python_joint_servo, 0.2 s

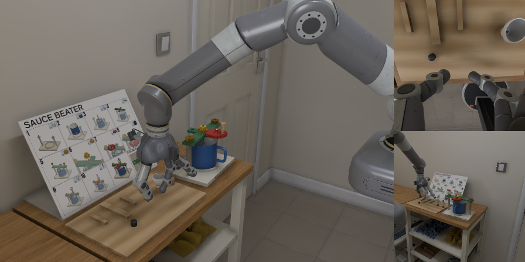R joints -50 51 -25 82 7 57 97, 610 349 99, 6 -2 -100, -4 -100 2, 34, tips 0 -29 176, 30 125 157, 0 27 178, -30 125 157. Torso joints 847. Camera -42 1059 669, 54 -75 -38, -80 -60 3
arm.servo_j([-0.872, 0.892, -0.439, 1.436, 0.118, 1.001, 1.684])
arm.gripper.move(0.034)
arm.move_thumb(0.000, -0.029, 0.176)
arm.move_index(0.030, 0.125, 0.157)
arm.move_middle(0.000, 0.027, 0.178)
arm.move_ring(-0.030, 0.125, 0.157)
torso.move(0.847)

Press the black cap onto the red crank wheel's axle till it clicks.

arm.servo_j([-0.844, 0.997, -0.403, 1.259, 0.100, 1.112, 1.656])
arm.move_thumb(0.000, -0.030, 0.176)
arm.move_index(0.030, 0.124, 0.157)
